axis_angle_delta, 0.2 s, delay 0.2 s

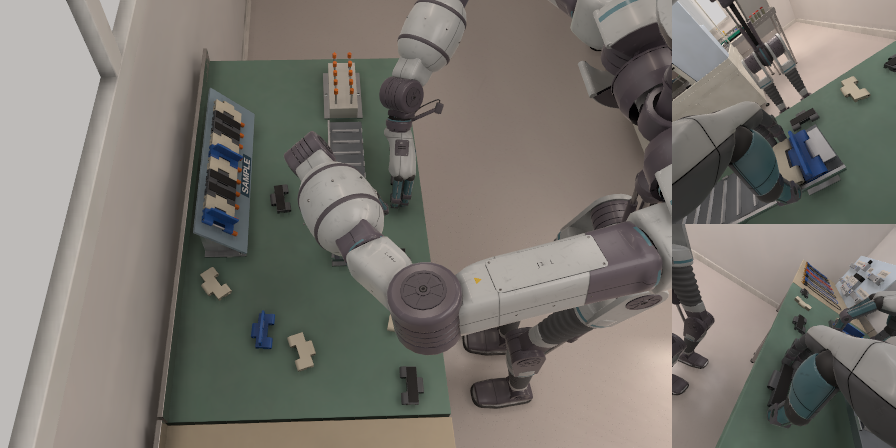R 435 -223 20, 0 0 -100, 9 100 0, 76, tips 22 11 153, 29 107 155, 5 107 154. L 573 -65 94, 9 1 -100, 100 1 9, 76, tips 22 -8 153, 30 -104 155, 6 -105 154. Base. Camera 649 669 1282, -3 -53 -85, -100 3 1

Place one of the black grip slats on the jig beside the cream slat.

right position: 0.0 -0.1 0.3; rotation: -0.98 0.17 0.06 0.3; gripper: 6.1; thumb: 0.1 2.6 -0.3; index: 0.0 -1.9 -0.1; middle: 0.0 -1.0 -0.1
left position: 0.1 0.0 0.0; rotation: 0.33 -0.93 0.18 0.1; gripper: 6.4; thumb: 0.0 0.1 0.0; index: 0.0 -0.1 0.0; middle: 0.0 -0.1 0.0
base: 0.0 0.0 0.0
